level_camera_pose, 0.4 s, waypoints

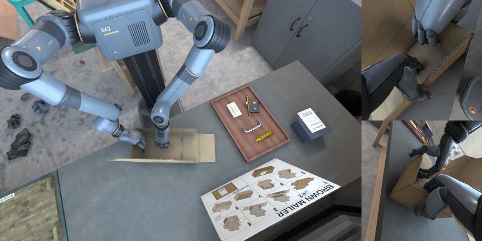R -277 854 224, 2 96 -27, 98 -7 -18, 25, tips 17 20 123, 24 57 123, 6 66 123, -16 82 121. L -153 858 275, 7 94 35, 18 -35 92, 62, tips 16 -8 123, 27 -88 123, 6 -87 124, -16 -82 121. Base. Camera 1690, -6 92 38, 100 7 0
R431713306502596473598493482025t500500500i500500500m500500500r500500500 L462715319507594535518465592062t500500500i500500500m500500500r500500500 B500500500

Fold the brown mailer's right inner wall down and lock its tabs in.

R430714306503594466599494491000t500519496i499489497m500493500r500496500 L462718320508592539518460590047t501494500i500501502m500499500 B500500501
